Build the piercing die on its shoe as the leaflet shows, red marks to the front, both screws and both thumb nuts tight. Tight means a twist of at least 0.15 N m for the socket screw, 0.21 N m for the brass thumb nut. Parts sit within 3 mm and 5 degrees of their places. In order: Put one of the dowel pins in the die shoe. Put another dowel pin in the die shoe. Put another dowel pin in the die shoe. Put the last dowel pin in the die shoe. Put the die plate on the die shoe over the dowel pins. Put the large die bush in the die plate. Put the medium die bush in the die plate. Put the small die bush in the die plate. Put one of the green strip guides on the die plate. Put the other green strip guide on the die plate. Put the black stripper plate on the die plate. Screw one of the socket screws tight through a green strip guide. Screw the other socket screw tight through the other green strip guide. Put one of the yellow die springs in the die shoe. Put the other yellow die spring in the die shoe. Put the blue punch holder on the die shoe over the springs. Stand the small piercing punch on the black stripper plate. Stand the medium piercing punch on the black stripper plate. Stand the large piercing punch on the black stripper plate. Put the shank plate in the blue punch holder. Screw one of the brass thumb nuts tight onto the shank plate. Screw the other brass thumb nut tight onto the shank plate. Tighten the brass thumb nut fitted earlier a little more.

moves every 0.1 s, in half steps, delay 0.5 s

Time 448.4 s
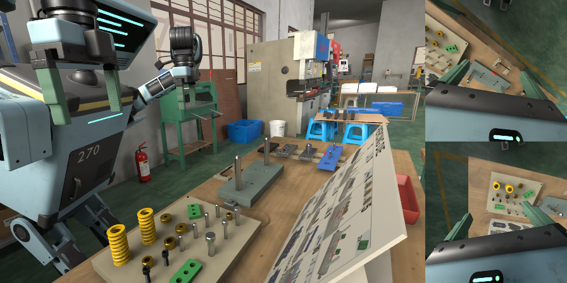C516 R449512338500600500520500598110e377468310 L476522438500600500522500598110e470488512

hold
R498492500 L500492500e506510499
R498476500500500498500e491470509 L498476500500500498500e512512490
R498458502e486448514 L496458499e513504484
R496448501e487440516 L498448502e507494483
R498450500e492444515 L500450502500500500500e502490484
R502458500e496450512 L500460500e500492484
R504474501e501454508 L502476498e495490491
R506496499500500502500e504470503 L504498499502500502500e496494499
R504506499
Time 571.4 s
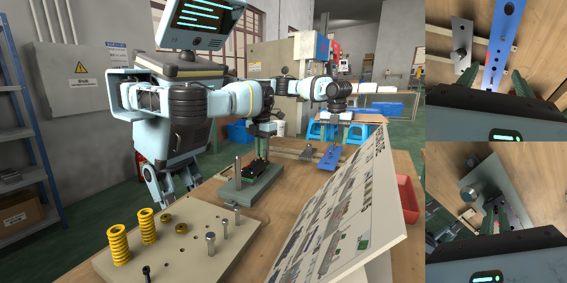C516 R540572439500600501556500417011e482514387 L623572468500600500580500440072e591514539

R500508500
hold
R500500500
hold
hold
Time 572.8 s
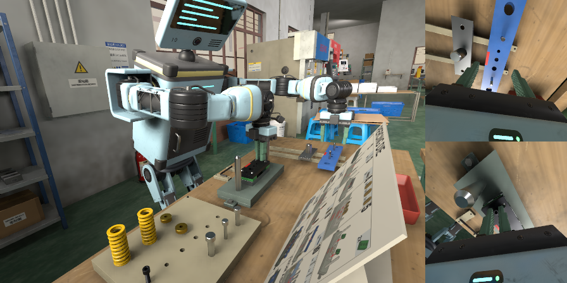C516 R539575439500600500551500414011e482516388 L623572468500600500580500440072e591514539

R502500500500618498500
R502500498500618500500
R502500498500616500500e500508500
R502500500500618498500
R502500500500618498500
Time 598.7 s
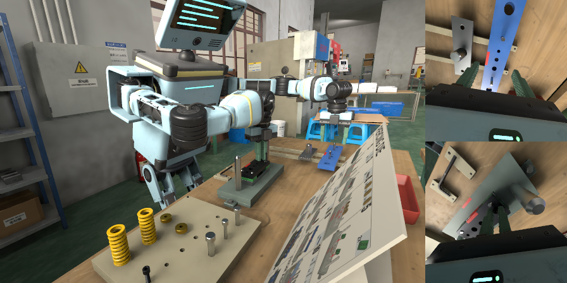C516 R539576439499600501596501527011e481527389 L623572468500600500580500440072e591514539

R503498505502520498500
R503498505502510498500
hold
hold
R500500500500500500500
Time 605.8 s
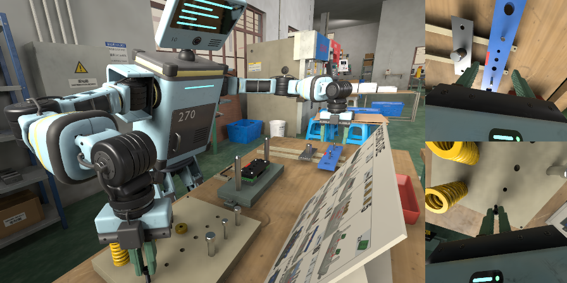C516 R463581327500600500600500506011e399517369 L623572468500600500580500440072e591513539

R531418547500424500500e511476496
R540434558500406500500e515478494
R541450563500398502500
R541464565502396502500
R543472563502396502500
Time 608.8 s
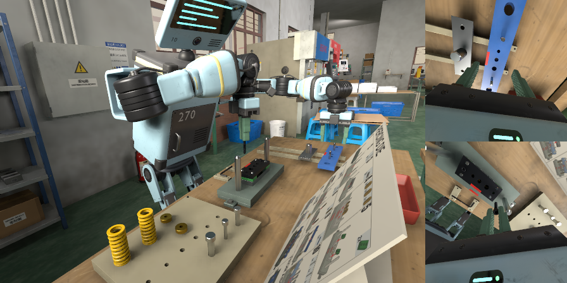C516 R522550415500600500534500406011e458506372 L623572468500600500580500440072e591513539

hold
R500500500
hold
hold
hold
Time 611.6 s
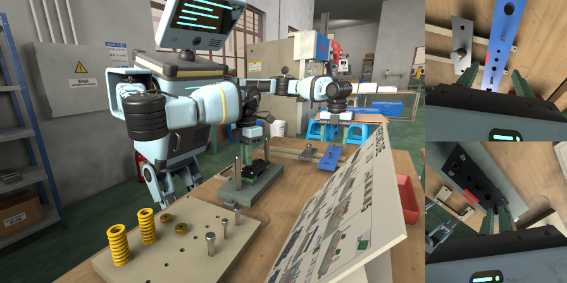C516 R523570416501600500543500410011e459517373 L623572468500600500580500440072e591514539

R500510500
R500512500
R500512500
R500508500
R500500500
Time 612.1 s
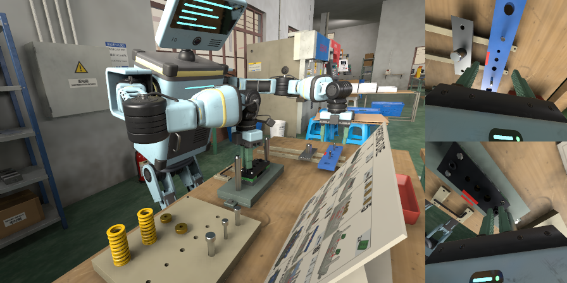C516 R523573416501600500543499410011e459519373 L623572468500600500580500440072e591514539

hold
hold
hold
hold
hold
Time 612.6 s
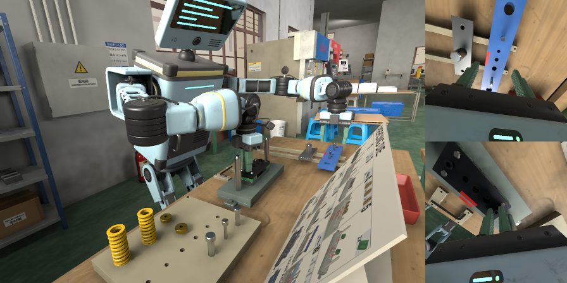C516 R523575416501600500543499410011e459520373 L622572468500600500580500440072e591513539

R500500500500550500500
R500500500500600500500
R500500500502616498500
R500500500502616498500
R500500500502616500500
R502500500502616500500e502508502
R502500500500616500500
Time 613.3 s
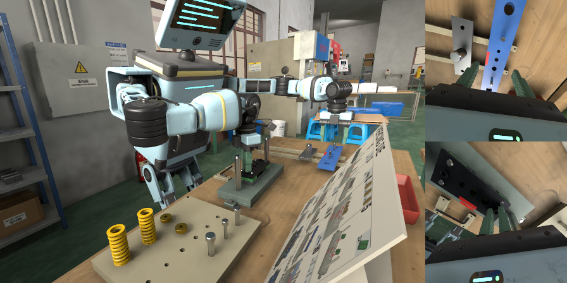C516 R523575416500600499518499402011e459521373 L623572468500600500580500440072e591514539

R502500500500618500500
R502500500500618498500
R502500500500616498500
R502500500500616500500
R502500500500618500500e499510504
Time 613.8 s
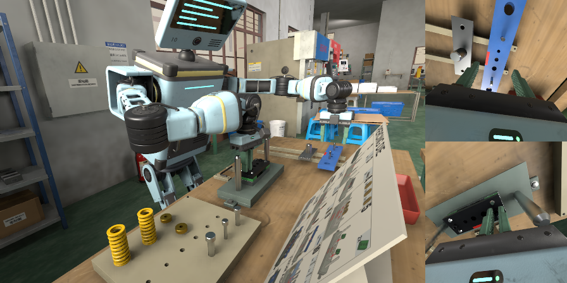C516 R523575416500600500420500441011e459524374 L622572468500600500580500440072e591514539

R502500500500618498500
R502500500500616498500
R502500500500616500500
R502500500500618500500
R502500498498618498500
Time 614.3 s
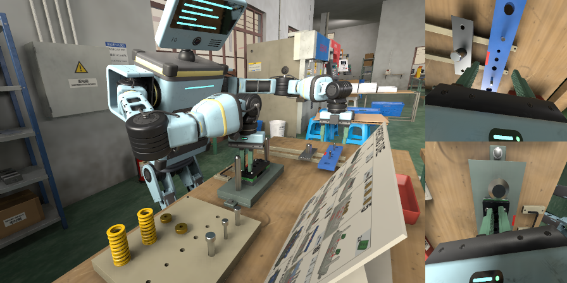C516 R523575416499600501411499546011e459529375 L622572468500600500580500440072e591514539

R502500498498616498500e501514504
R502500498498616500500
R502500498500618500500
R502500498500618500500
R502500498498616500500
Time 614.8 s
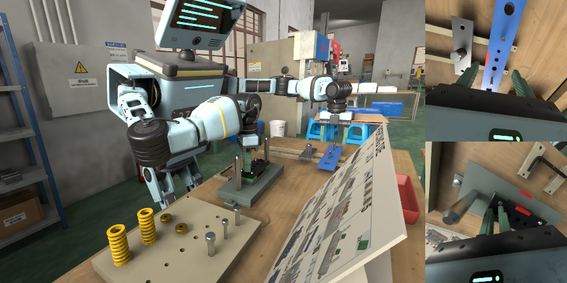C516 R523575416499600501503499600011e458534376 L622572468500600500580500440072e591513539

R502500498498616500500
R502500498498618500500e502520512
R502500498498618498500
R502500498498610498500
R502500498500568500500
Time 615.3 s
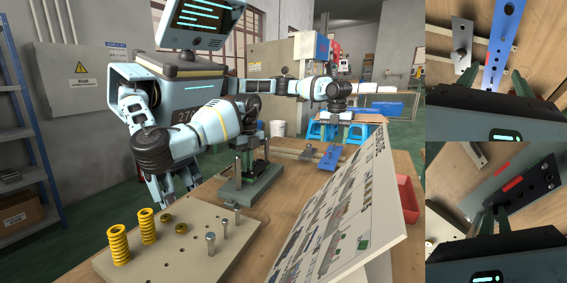C516 R523576416499600501591500541011e459539378 L622572468500600500580500440072e591514539

hold
hold
hold
R502500498498452498515e497442467
R502500500498402500508e496388445
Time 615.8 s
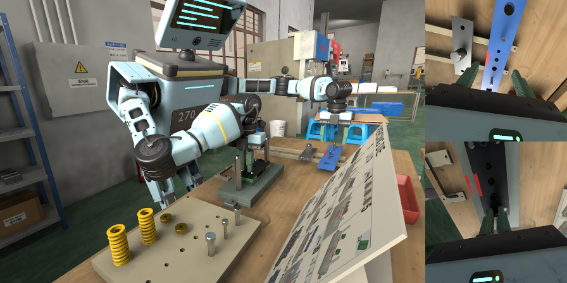C516 R523576416499600501581501441011e459546382 L622572468500600500580500440072e591513539

R498500498500386502500e498404461
R498500498502384502500
R498500500502384500500
R500500500502386500500e499480494
R500500500500386500500
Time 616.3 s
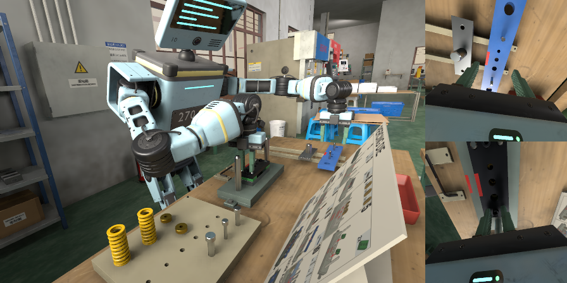C516 R523576416500600500591500459026e459542380 L622572468500600501580500440072e591514539

R500498500500386500500
R500500500500384500500
R500500500500384500500e503484496
R500500500500386502500
R500498500500386502500
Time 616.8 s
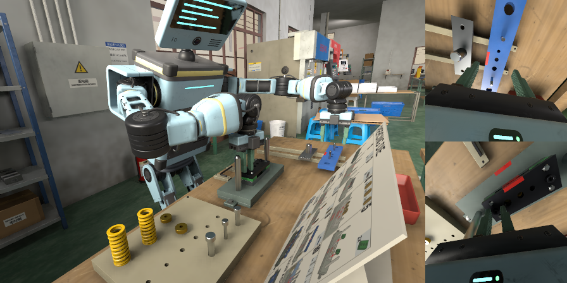C516 R523576416500600500578500563019e459528374 L622572468500600501580500440072e591514539

R500500500500386500500
R500500500500386500500e500484498
R500500500500386500500
R500500500500384502500
R500502500500384502500
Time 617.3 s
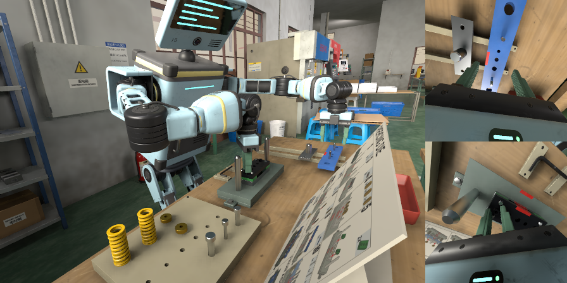C516 R523576416500600500479500598019e459524373 L623572468500600500580500440072e591514539

R500498500502386500500e500486498
R500500500502386500500
R500500500500386500500
R500500502500386500500
R500500500500386500500e500486498
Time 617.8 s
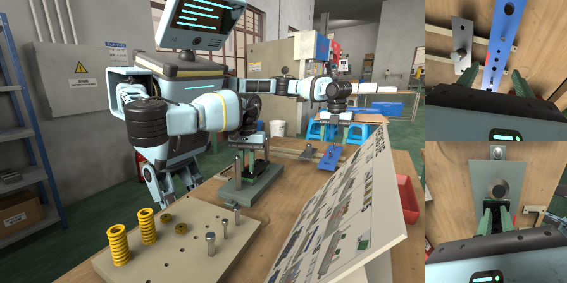C516 R523576416499600500403499526019e459521373 L623572468500600501580500440072e591514539

R500500500500384500500
R500498500500384500500
R500500500500386500500
R500500500500394500500e500490500
R500500500500434500500
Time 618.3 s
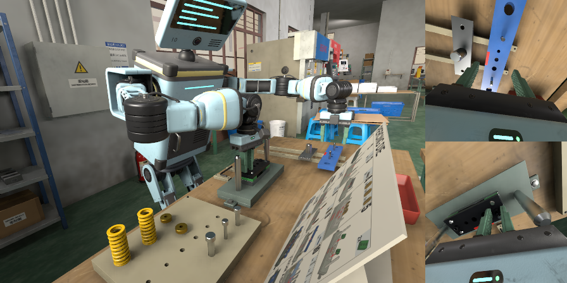C516 R523576416499600501432500426019e459518373 L623572468500600500580500440072e591514539

R500500500500478500500
hold
R500500500500500500500
hold
R500500500500508500481
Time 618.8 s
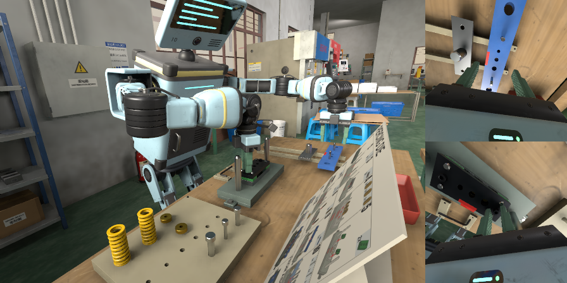C516 R523575416500600500528500404019e460516373 L623572468500600500580500440072e591514539

R500500500500548500500
R500500500500592500500
R500500500500612498500e498506500
R500500500500614498500
R500500500500614500500
R500500500500614500500
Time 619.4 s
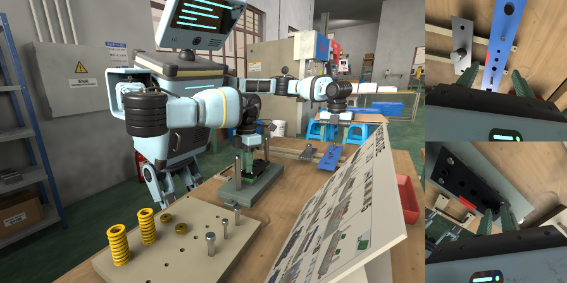C516 R523576416500600500530500404013e460515373 L622572468500600500580500440072e591513539

R500500500500614498500e498504500
R500498500500616498500
R500498500500614498500
R500498500500614498500
R502498500500616500500
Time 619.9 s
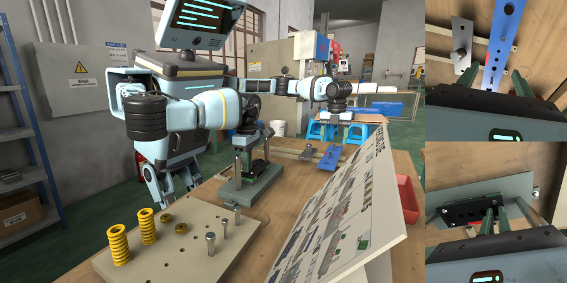C516 R523576416500600500436500423012e459518373 L623572468500600500580500440072e591513539

R502498500500614500500e500506500
R502498500500614498500
R502498500500614498500
R502498498498614498500
R502498498498616500500e500506502
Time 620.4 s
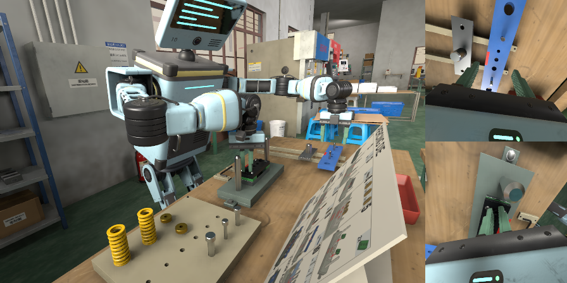C516 R523576416500600500402500522012e459521373 L623572468500600500580500440072e591513539

R502498498498616500500
R502498498498614498500
R502498498498614498500
R502498498500616500500e500510502
R502498498500614500500
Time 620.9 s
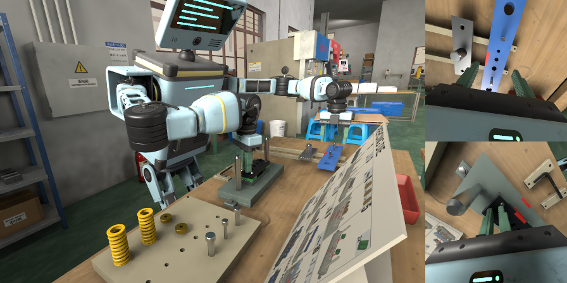C516 R523576416499600500474499597012e459524374 L623572468500600500580500440072e591514539

R502498498498614498500
R502498498498616498500
R502498498498616500500e500512502
R500498498498614500500
R500498498498606500500
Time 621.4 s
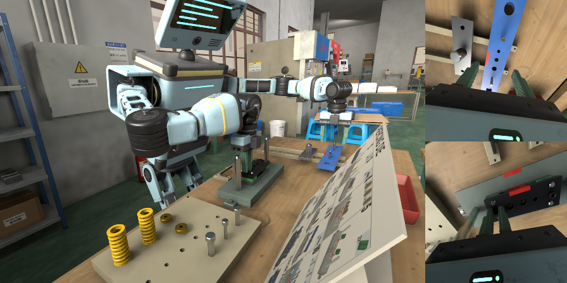C516 R523576416499600501575500567012e459527374 L622572468500600500580500440072e591513539

R500496498500566500500
hold
R500496498498504500500
hold
hold
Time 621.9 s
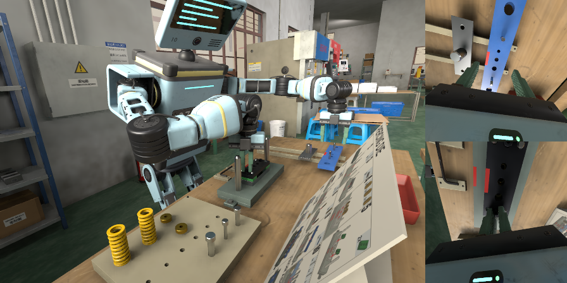C516 R523576416499600501593501464012e459532376 L622572468500600500580500440072e591514539

R500496498500450500514
R500496498500400500507e501478494
R500498498500382500500
R500502500500382500500
R500502500500384500500e501482494
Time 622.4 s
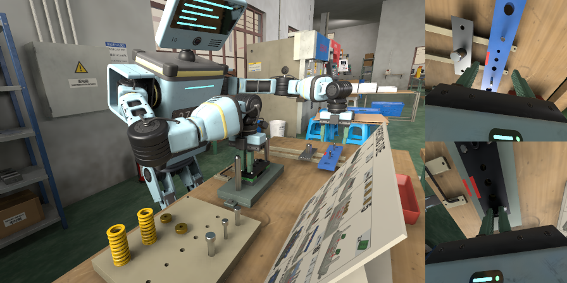C516 R523576416499600501578502438012e459533376 L623572468500600500580500440072e591514539

R500500500500384500500
R498500500500384500500
R500500502500384502500
R500500500500384502500e503482496
R500500500500384500500
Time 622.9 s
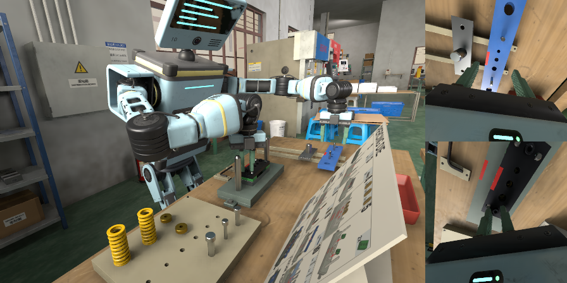C516 R523576416499600500599501515019e459529375 L623572468500600501580500440072e591514539

R500500500502384500500
R500498500500384500500
R500500500500384500500e500482498
R500500500500384502500
R500498500500384500500
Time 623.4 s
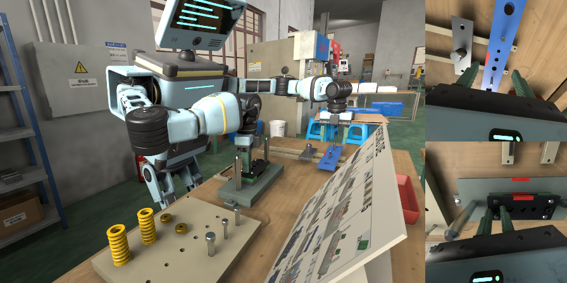C516 R523576416499600500531500595019e459525374 L622572468500600500580500440072e591514539

R500500502500384500500
R500500500500384500500
R500500500500384500500e502486498
R500500500500384500500
R500500500500384500500
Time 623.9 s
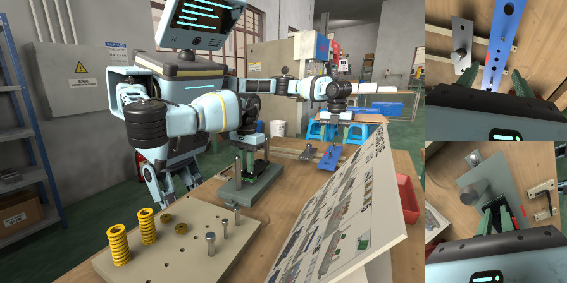C516 R523575416500600500428500570019e459521373 L623572468500600500580500440072e591513539

R500500500500384500500
R500500498500384500500e502486500
R500500500500384502500
R500498500500384500500
R500500500502384500500
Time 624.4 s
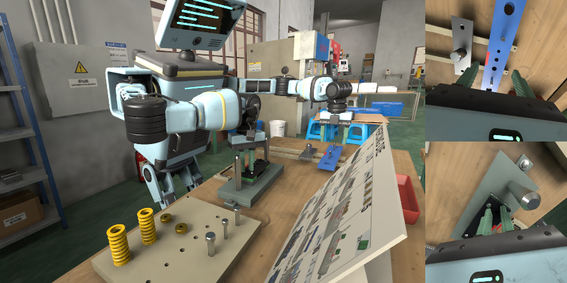C516 R523576416500600501406500467019e459519373 L622572468500600501580500440072e591514539

R500500500500392500500e502490498
R500500500500432500500
hold
hold
hold
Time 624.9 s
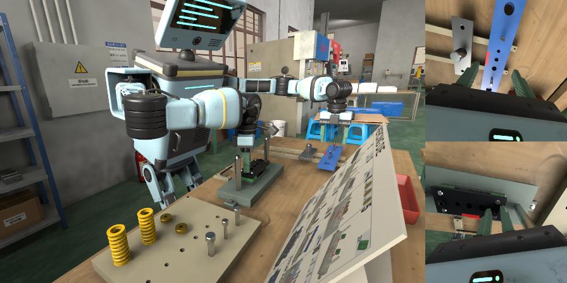C516 R523576416500600501488501401019e459516373 L623572468500600500580500440072e591513539

R500502500500550500481
R500502500500598500500
R500500500500614500500
R500500500498616500500e500502502
R500500500498618500500
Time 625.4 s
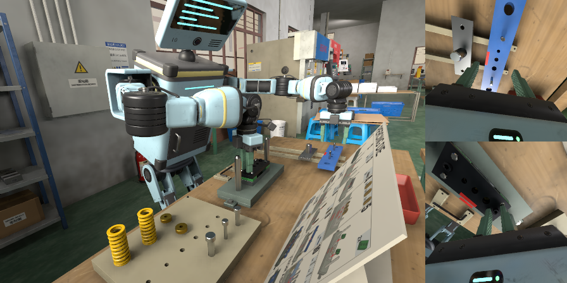C516 R523575416500600501539501408019e460515372 L623572468500600500580500440072e591514539

R500500500500616500500
R500500500500616500500
R500500500500616500500e502506500
R500500500500616500500
R500500500500616500500
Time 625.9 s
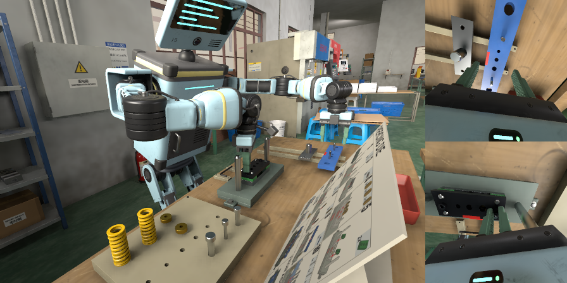C516 R523576416500600501460501408011e459517373 L622572468500600501580500440072e591514539

R500500500500616500500
R500500500500618500500e502506502
R500500500500616500500
R500500500500616500500
R500500500500616500500
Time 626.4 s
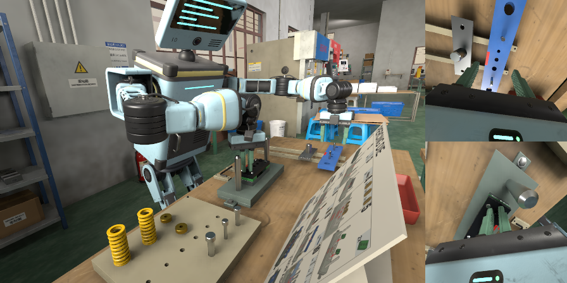C516 R523576416500600501400500495011e459519373 L622572468500600501580500440072e591514539

R500500500500616500500
R502500500500616500500e502508502
R502500500500616500500
R500500500498616500500
R500500500498618500500
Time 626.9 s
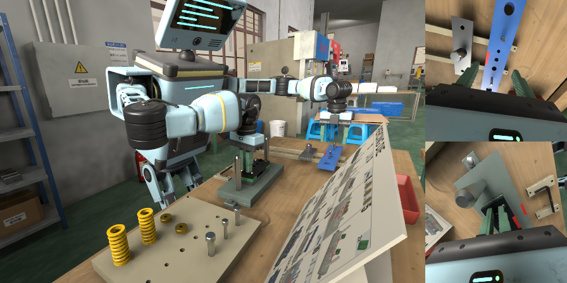C516 R523576416500600501452499587011e459523373 L623572468500600500580500440072e591514539

R500500500500616500500e499510504
R500500500500616500500
R500500500500616500500
R500500500500616498500
R500500500500616498500e499514504
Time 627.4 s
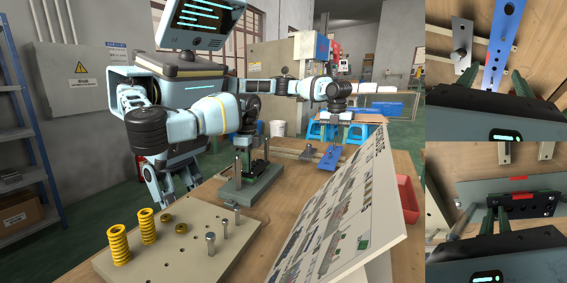C516 R523576416500600501557500582011e459526374 L622572468500600500580500440072e591514539

R500500500500608500500
R500500500500568500500
R500500500500524500500
hold
hold
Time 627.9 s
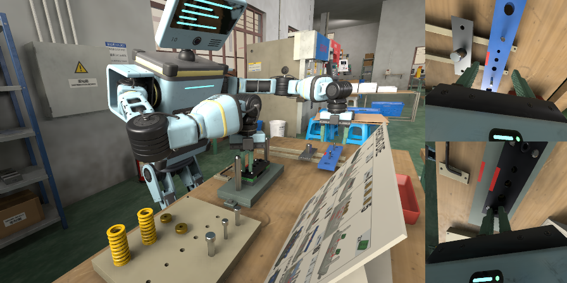C516 R523576416499600501599501486011e459531375 L623572468500600501580500440072e591514539

R500500500500450500514
R500500500500400500508
R500502500500384500500e501480494
R500500500500384500500
R500500498500384500500
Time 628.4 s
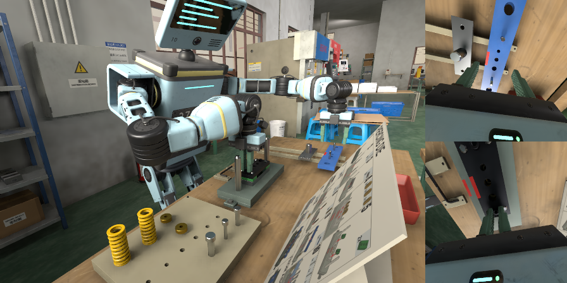C516 R523576416500600501578501438011e458533376 L623572468500600500580500440072e591514539

R500500500500384502500
R500498500500384500500e501480496
R500500500500384500500
R500500500500384500500
R500500500500384502500
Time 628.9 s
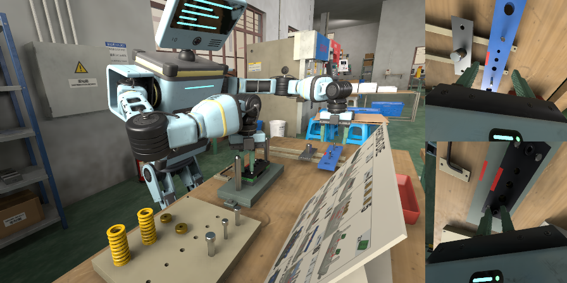C516 R523576416500600501599500514019e459529375 L623572468500600500580500440072e591514539

R500500500500384500500e503482496
R500500500502384500500
R500500500500384500500
R500500500500384500500
R500500500500384502500e502484498
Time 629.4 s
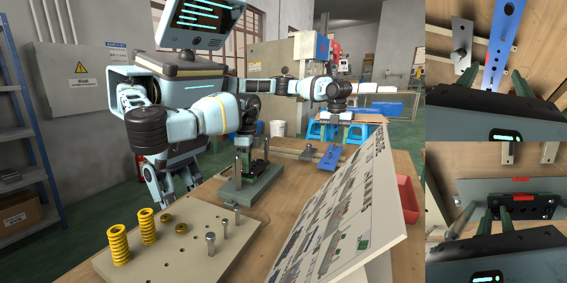C516 R523576416500600500531500595019e459525374 L622572468500600500580500440072e591513539

R500500500500384500500
R500500500500382500500
R500500500500384500500
R500500500500384500500e502486498
R500500500500384500500
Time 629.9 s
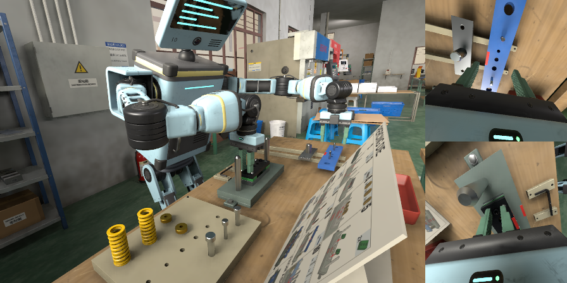C516 R523576416500600501429499570019e459522373 L623572468500600500580500440072e591514539

R500500500500384500500
R500500500500384500500
R500500500500384500500e500488500
R500500500500382502500
R500500500500384502500
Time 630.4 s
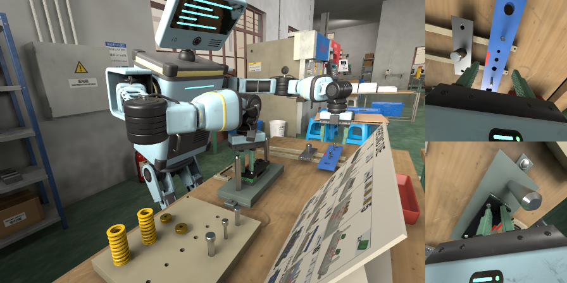C516 R523576416500600501406500467019e459518373 L622572468500600501580500440072e591514539

R500500500502392500500
R500498500502432500500
hold
hold
hold
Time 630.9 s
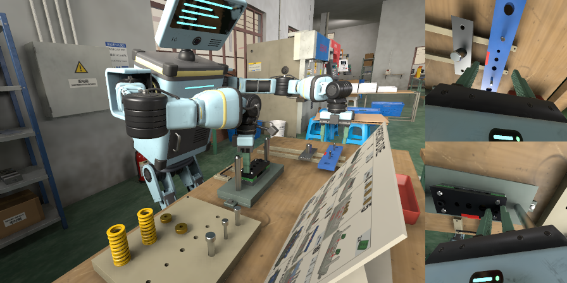C516 R523576416500600500477500403019e460516373 L623572468500600500580500440072e591513539

R500500500500550498481e500496500
R500500500498598498500
R500500500498614500500
R500500500500616500500
R500500500500618500500
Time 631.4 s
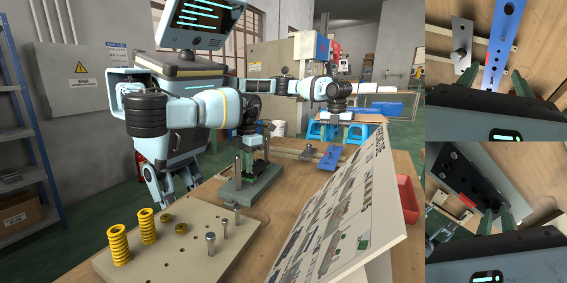C516 R523576416499600501539501408019e460516373 L622572468500600500580500440072e591513539

R500500500500618500500e500504500
R500500500500616500500
R500500500498616500500
R500500500498616500500
R500500500500616500500e500506502
